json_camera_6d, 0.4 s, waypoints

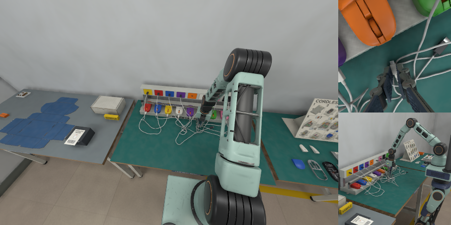R 239 97 894, 1 60 80, 94 27 -22, 11. Base. Camera 770, 0 -65 -76
{"arm": {"position": [0.239, 0.097, 0.894], "rotation": [0.343, -0.756, 0.558, 0.939, 0.267, -0.216], "gripper": 0.011}, "base": [0.000, 0.000, 0.000]}

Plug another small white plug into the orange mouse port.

{"arm": {"position": [0.239, 0.097, 0.894], "rotation": [0.344, -0.755, 0.559, 0.939, 0.268, -0.216], "gripper": 0.000}, "base": [0.000, 0.000, 0.000]}
